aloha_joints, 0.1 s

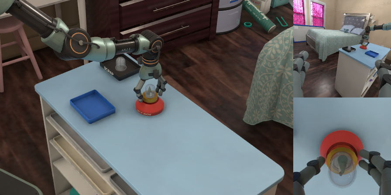R joints 25 32 47 30 -77 3, 487 -536 60, 0 0 -100, 91 -42 0, 67, tips 0 -43 145, 12 41 147, -12 41 146. L joints 13 37 47 124 -91 -17, 495 356 225, 39 -92 -7, -91 -39 9, 126, tips 0 75 145, 12 -74 147, -12 -74 147. Torso joints 776. Base. Camera -797 -1260 1201, 68 39 -62, 50 -86 1
[0.219, 0.641, 0.822, 2.168, -1.594, -0.300, 1.00, 0.000, 0.075, 0.145, 0.012, -0.074, 0.147, -0.012, -0.074, 0.147, 0.429, 0.562, 0.817, 0.520, -1.340, 0.047, 0.53, 0.000, -0.043, 0.145, 0.012, 0.041, 0.147, -0.012, 0.041, 0.146, 0.776, 0.000, 0.000, 0.000]

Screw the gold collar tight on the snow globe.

[0.219, 0.641, 0.822, 2.168, -1.594, -0.300, 1.00, 0.000, 0.075, 0.145, 0.012, -0.074, 0.147, -0.012, -0.074, 0.147, 0.430, 0.564, 0.816, 0.522, -1.342, -0.469, 0.54, 0.000, -0.043, 0.145, 0.012, 0.042, 0.147, -0.012, 0.041, 0.147, 0.776, 0.000, 0.000, 0.000]
